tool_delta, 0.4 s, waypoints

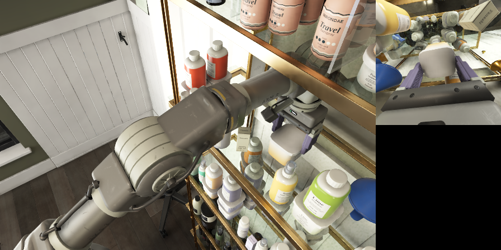R 221 530 420, 3 100 3, -59 -1 81, 79. Camera 602, -5 74 67, 100 7 0

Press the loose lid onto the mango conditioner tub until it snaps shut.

R500501507501500500492
